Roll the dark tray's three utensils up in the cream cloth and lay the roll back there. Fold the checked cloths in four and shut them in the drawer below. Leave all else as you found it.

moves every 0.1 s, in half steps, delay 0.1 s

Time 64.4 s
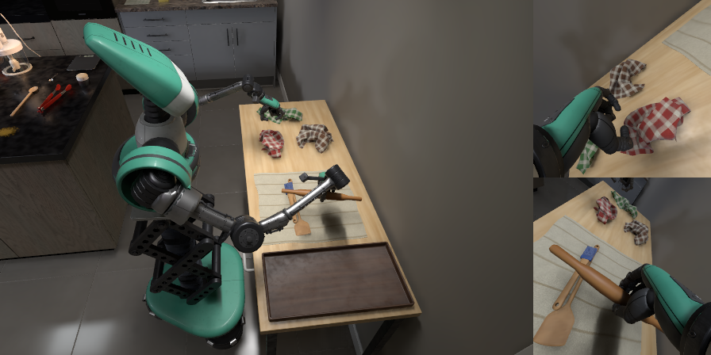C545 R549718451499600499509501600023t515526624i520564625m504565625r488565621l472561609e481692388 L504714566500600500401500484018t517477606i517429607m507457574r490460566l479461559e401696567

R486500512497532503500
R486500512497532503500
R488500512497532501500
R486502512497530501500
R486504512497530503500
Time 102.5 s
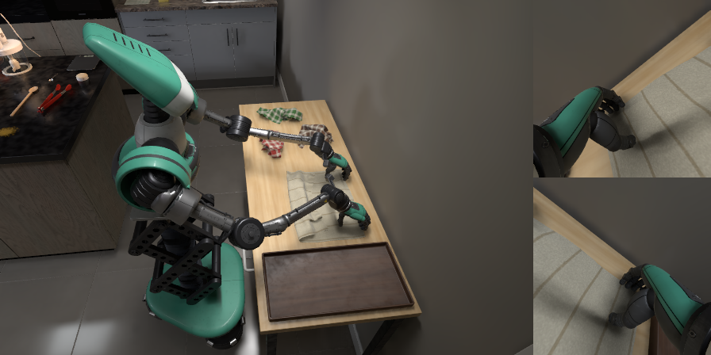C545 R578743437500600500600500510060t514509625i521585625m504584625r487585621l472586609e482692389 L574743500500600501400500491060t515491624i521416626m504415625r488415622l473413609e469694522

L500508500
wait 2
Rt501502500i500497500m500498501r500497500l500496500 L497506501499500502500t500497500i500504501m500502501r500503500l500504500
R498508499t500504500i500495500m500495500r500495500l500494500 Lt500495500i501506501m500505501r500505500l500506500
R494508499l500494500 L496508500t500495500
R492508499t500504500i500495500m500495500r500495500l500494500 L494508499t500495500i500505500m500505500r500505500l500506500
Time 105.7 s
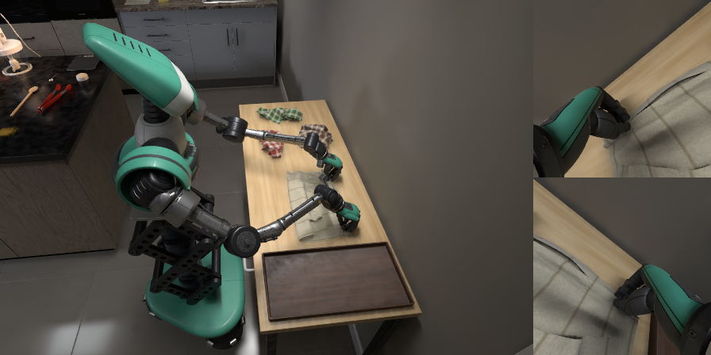C545 R573742436500600500600500510000t516536626i521551626m504551625r487547622l472549609e479695384 L569743499500600500400500491001t514465626i521449626m504448626r488453622l472451609e464698526

Rt501527489
Rt501527489i497486494 Lm500507497
R498502499498500499500m500493497 L499502502500500500500
R496492500499500497500 L495492502499500497500
R494480499501500494500 L491480501501500494500
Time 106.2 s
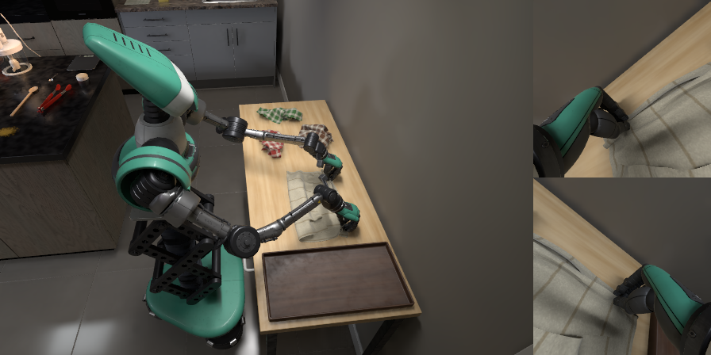C545 R572742436501600500600500510000t517539625i524552626m504550626r487547622l472549609e478695384 L568742499500600500400500491000t513464625i517449626m504449626r488453622l472451609e464699526

R489470500501502492500 L488470502501500492500
R486468498499502491500 L485466500501500492500
R486468498499500491500 L483468499499500491500
R486470498500500489500 L483470499500500489500
R484472497500500489500 L481472498500500489500
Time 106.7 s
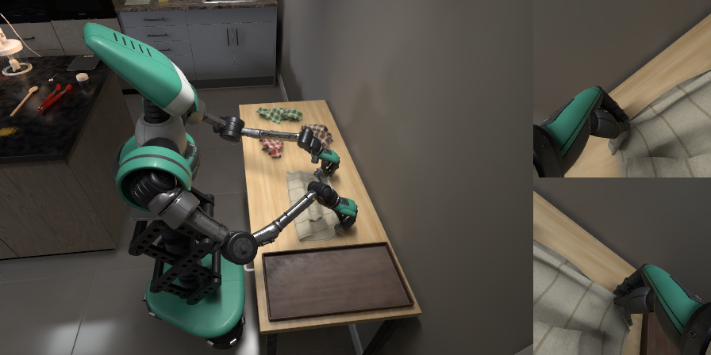C545 R570736436507600500599493509000t517540625i524553626m504549625r487547622l472549609e476696379 L566736499507600501401507491000t514464625i517449626m504450625r488453622l472451609e461701531

R479474498502500490500 L478472499500500489500
R477472499502500490500 L477474499500500489500
R475474498500500489500 L475474498500500489500
R473476497500500489500 L472476499500500489500
R470476498500500489500 L470476500502500490500
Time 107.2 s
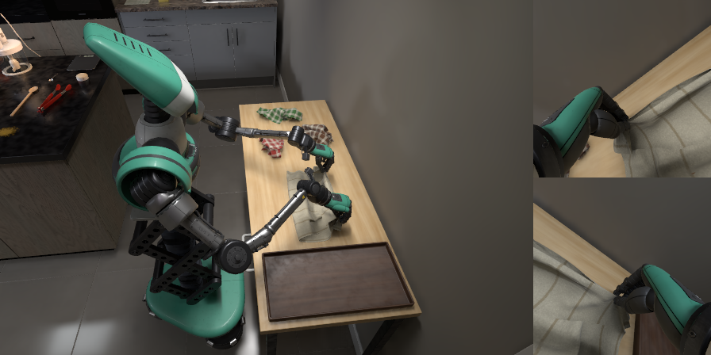C545 R564728435518598501598482509000t517540625i524553626m504549625r487547622l472549609e472697373 L560728498518598501402518491000t514464625i517449626m504451625r488453622l472451609e455704535

R468478497500500489500 L468478499501500492500
R473482497501500492500 L472482499501500492500
R479490498500500496500 L480488500501500494500
R490494498499500497500
L497498501
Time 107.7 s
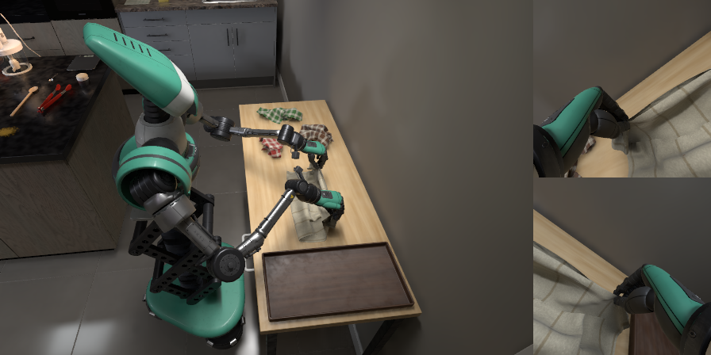C545 R558723435525597502596475509000t517540625i524553626m504549625r487547622l472549609e468699368 L553723498525597503404526491000t514464625i517449626m504451625r488453622l472451609e449707539

L500500500
R500500500
hold
hold
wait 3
R489494500502500496500 L489494500500500496500
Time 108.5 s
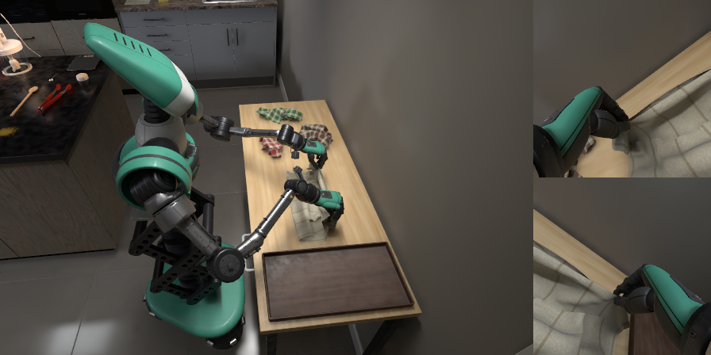C545 R558723435525597502596475509000t517540625i524553626m504549625r487547622l472549609e467699367 L553723498525597503404525491000t514464625i517449626m504451625r488453622l472451609e449707539

R478486499501500494500 L477488497499500493500
R467482497502500490500e481498474 L463482495500498489500
R458480497501500487500 L457480494501498487500
R455484498502500486500 L452484495502500486500
R455488498501500487500 L451488496502500486500e461508525
